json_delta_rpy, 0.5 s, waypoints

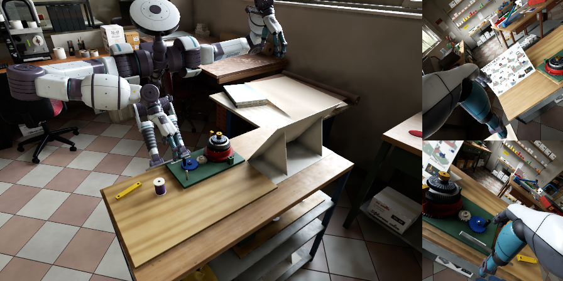R 609 -149 103, 4 0 -100, 100 9 4, 119, tips 22 -12 152, 30 127 154, 6 128 155. L 477 483 424, 0 0 -100, -100 0 0, 119, tips 21 14 152, 30 -130 154, 6 -130 154. Base. Camera 1467 -424 746, -72 41 -56, 49 87 0

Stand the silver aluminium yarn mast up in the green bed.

{"right": {"position": {"x": 5.7, "y": -60.2, "z": -18.0}, "rotation": {"roll": 0.1, "pitch": 2.0, "yaw": -0.6}, "grip": 0.63, "thumb": {"thumb_x": 0.1, "thumb_y": 23.8, "thumb_z": 1.0}, "index": {"index_x": -0.1, "index_y": -22.4, "index_z": 0.8}, "middle": {"middle_x": 0.1, "middle_y": -21.1, "middle_z": -0.3}}, "left": {"position": {"x": -0.1, "y": -0.3, "z": 0.1}}, "base": {"forward": 0.1, "left": 0.0, "turn_left": 0.0}}
